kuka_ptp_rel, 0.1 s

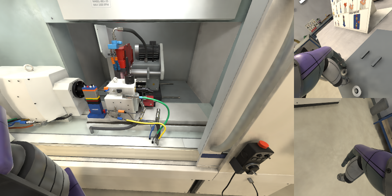R joints -26 11 12 86 -5 -51 33, 60 -372 640, -48 4 -88, 68 -62 -39, 13, tips 14 27 125, 15 67 125, 6 43 74, -10 40 66. L joints 101 115 118 102 -55 -27 -39, -459 307 946, 0 0 -100, 94 35 1, 32, tips 15 -23 124, 24 -70 125, 6 -70 125, -10 -40 66. Torso joints 538. Base. Head 37 31. Camera 76 54 1456, 68 52 -52, 60 -80 0

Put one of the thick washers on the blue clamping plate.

R: GRIP(12.8)
L: GRIP(23.1)
